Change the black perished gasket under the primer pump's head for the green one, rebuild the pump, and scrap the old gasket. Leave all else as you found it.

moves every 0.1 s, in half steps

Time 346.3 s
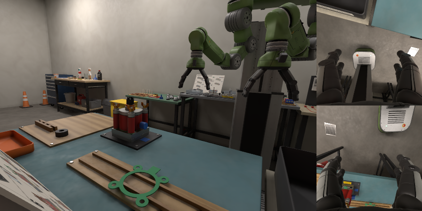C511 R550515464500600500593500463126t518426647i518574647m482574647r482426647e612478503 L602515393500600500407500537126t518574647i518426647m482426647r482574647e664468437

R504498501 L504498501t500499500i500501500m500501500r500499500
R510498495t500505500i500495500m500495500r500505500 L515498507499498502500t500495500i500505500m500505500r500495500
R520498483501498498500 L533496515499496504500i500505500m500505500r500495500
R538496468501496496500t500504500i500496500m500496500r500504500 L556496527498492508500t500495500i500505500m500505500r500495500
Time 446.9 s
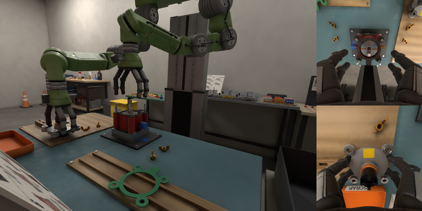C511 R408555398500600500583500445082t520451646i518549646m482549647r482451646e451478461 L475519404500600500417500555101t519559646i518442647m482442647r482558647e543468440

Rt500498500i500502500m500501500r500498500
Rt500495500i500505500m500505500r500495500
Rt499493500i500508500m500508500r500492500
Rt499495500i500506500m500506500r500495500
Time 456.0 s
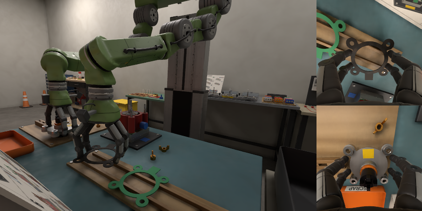C511 R408555398500600500583500445096t519444646i518556646m482556647r482444647e451478461 L465555348498600497401499516082t519550646i518452646m482452646r482549646e517465403

L502530501
R502498501 L501526503
L503516503
hold
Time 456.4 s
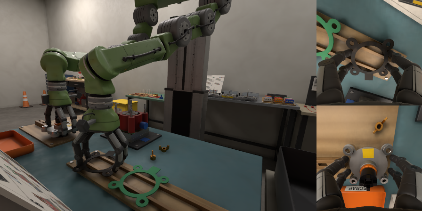C511 R408555398500600500583500445096t519444646i518556646m482556647r482444647e451478461 L465559348498600497401499516082t519550646i518452646m482452646r482549646e515464401

hold
Li500503500m500504500r500495500
Lt500499500i500501500m500501500r500498500
Lt500501500i500499500m500499500r500501500
Lt500502500i500499500m500498500r500501500
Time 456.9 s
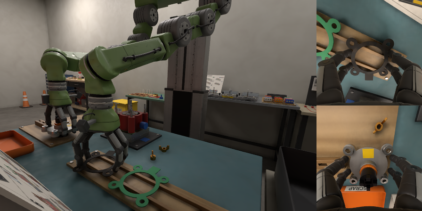C511 R408555398500600500583500445096t519444646i518556646m482556647r482444647e451478461 L465560348498600497401499516084t519551646i518451646m482452646r482551646e515464401

Lt500502500i500498500m500497500r500502500
L505498504t500503500i500497500m500497500r500502500
Lt500505500i500493500m500492500r500505500
Lm500491500r500505500
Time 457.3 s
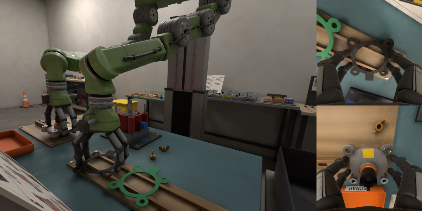C511 R408555398500600500583500445096t519444646i518556646m482556647r482444647e451478461 L465560348498600497401499516093t519555646i518446646m482447646r482554646e516465401

Lm500491500
Lm500494500
hold
hold
L503494503t500501500i500498500m500498500r500502500
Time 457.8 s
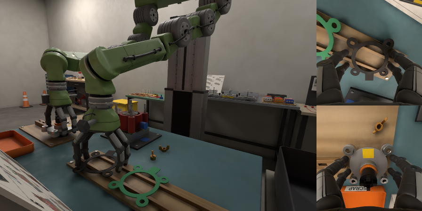C511 R408555398500600500583500445096t519444646i518556646m482556647r482444647e451478461 L465560348498600497401499516096t519557646i518444646m482440646r482556646e516465401

L503478503t500507500i500492500m500492500r500507500
L504462501t500508500i500491500m500493500r500508500
L516460497502504501500m500497500
L533470490503512499500
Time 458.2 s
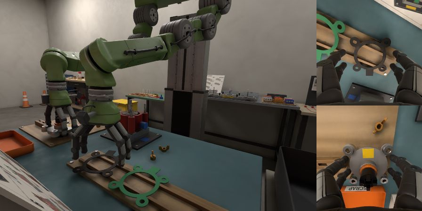C511 R408555398500600500583500445096t519444646i518556646m482556647r482444647e451478461 L466554348498600497402498517112t519564646i518436647m482434646r482564646e518466403

L556484478501522498500
L576496468501528498500
L586502463503532499500
L586500463503532499500
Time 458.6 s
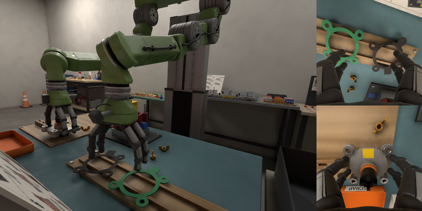C511 R408555398500600500583500445096t519444646i518556646m482556647r482444647e451478461 L480552341498600498407499536114t519565646i518435647m482434646r482564646e526467401

L581500465501532496500
L571500471501528496500
L553498480501520498500
L535498488501514498500
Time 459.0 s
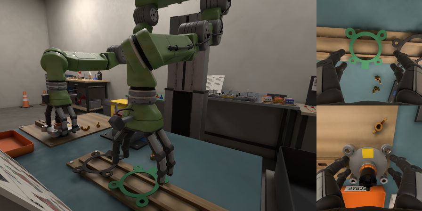C511 R408555398500600500583500445096t519444646i518556646m482556647r482444647e451478461 L494553334500600500415500553114t519565646i518435647m482434646r482564646e533467399

L516498495
L506498500500502500500
hold
L501498503
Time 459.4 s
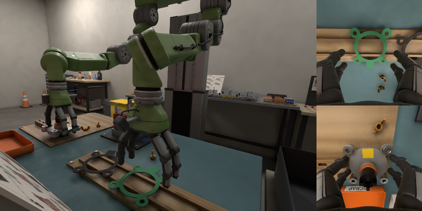C511 R408555398500600500583500445096t519444646i518556646m482556647r482444647e451478461 L497553333500600500417500556114t519565646i518435647m482434646r482564646e534467398

L501502503
L501516504
L501530504
L501532504
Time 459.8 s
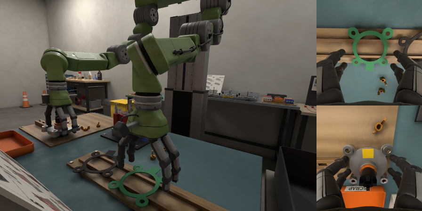C511 R408555398500600500583500445096t519444646i518556646m482556647r482444647e451478461 L496556334500600500417500556114t519565646i518435647m482434646r482564646e533468397

L501522503
L501510503
hold
hold
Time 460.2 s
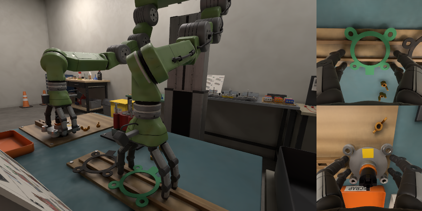C511 R408555398500600500583500445096t519444646i518556646m482556647r482444647e451478461 L496560334500600500417500556114t519565646i518435647m482434646r482564646e533468396

Lt500496500i500503500m500504500r500497500
Lt500493500i500505500m500506500r500494500
Li500505500m500506500
Li500505500m500506500r500494500
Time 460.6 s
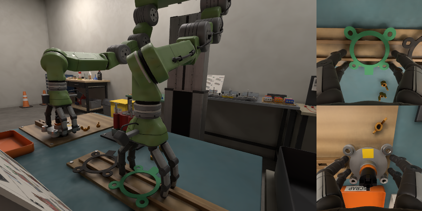C511 R408555398500600500583500445096t519444646i518556646m482556647r482444647e451478461 L496560334500600500417500556104t519559646i518439646m482440646r482560646e533468396

Li500505500m500506500r500494500
Lt500499500i500505500m500501500r500499500
Lt500498500i500505500
Lt500497500i500505500
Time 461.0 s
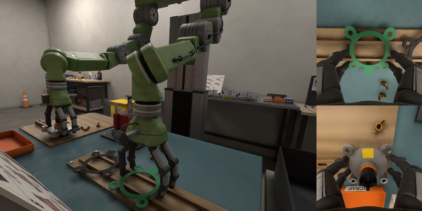C511 R408555398500600500583500445096t519444646i518556646m482556647r482444647e451478461 L496560334500600500417500556096t519557646i518445646m482440646r482559646e533468396

Lt500497500i500506500m500501501
Lt500497500i500506500
Lt500497500i500501500
hold
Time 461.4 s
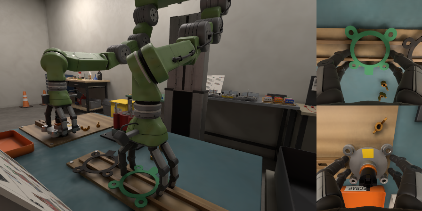C511 R408555398500600500583500445096t519444646i518556646m482556647r482444647e451478461 L496560334500600500417500556089t519554646i518449646m482440647r482560646e533468396

Lt500500501i500506501m500505501r500493502
Lt500499501i500509501m500507501r500492502
Lr500493501
L501494503i500505500m500505500
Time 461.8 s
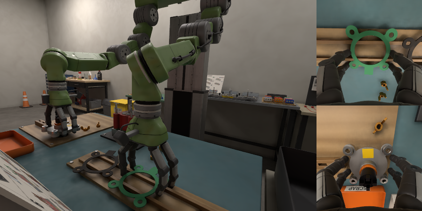C511 R408555398500600500583500445096t519444646i518556646m482556647r482444647e451478461 L496560334500600500417500556088t519555647i518451647m482442647r482559647e533468396

L501488503
L501480503
L503472503m500504501
L503468503
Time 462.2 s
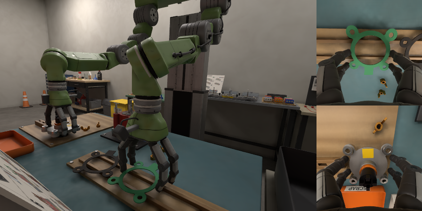C511 R408555398500600500583500445096t519444646i518556646m482556647r482444647e451478461 L496556334500600500417500556088t519555647i518451647m482442646r482559647e533468398

L501468503
L501480503
hold
hold
